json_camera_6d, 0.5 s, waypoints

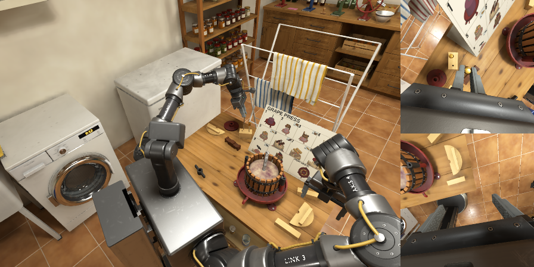R 410 241 770, 6 74 67, 70 45 -56, 110. L 252 -111 1301, 38 76 53, -38 65 -66, 14. Base. Camera 1825, -6 -73 -68
{"right": {"position": [0.410, 0.241, 0.770], "rotation": [0.712, -0.506, 0.487, 0.699, 0.451, -0.555], "gripper": 0.110}, "left": {"position": [0.252, -0.111, 1.301], "rotation": [0.844, -0.052, -0.533, -0.377, 0.648, -0.661], "gripper": 0.014}, "base": [0.000, 0.000, 0.000]}

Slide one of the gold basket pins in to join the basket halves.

{"right": {"position": [0.409, 0.241, 0.770], "rotation": [0.712, -0.506, 0.486, 0.699, 0.451, -0.555], "gripper": 0.110}, "left": {"position": [0.235, -0.031, 1.143], "rotation": [0.518, 0.247, -0.819, -0.818, 0.425, -0.389], "gripper": 0.010}, "base": [0.000, 0.000, 0.000]}
